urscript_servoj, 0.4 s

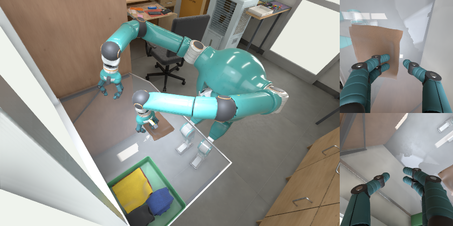R joints 120 82 -80 91 97 -90 -97, 573 -335 970, 14 -7 -99, -69 71 -15, 28, tips 0 -23 145, 12 22 146, -12 22 147. L joints 133 15 -101 52 -54 83 53, 520 -110 878, -15 1 -99, 98 -10 -15, 28, tips 0 23 146, 12 -22 146, -12 -22 147. Torso joints 382. Base. Camera 814 227 1574, -50 -38 -78, -71 69 12
servoj([2.0892, 1.4272, -1.3985, 1.5969, 1.6917, -1.5787, -1.7015]) # right
rq_move(197) # right
set_thumb([0.000, -0.023, 0.145]) # right
set_index([0.012, 0.022, 0.146]) # right
set_middle([-0.012, 0.022, 0.147]) # right
servoj([2.3211, 0.2602, -1.7621, 0.9137, -0.9504, 1.4504, 0.9299]) # left
rq_move(198) # left
set_thumb([0.000, 0.023, 0.146]) # left
set_index([0.012, -0.022, 0.146]) # left
set_middle([-0.012, -0.022, 0.147]) # left
set_torso([0.382])
set_base([0.000, 0.000, 0.0000])

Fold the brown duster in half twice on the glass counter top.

set_index([0.012, 0.023, 0.146]) # right
servoj([2.3061, 0.2502, -1.7673, 0.9096, -0.9586, 1.4346, 0.9309]) # left
rq_move(197) # left
set_middle([-0.012, -0.023, 0.147]) # left
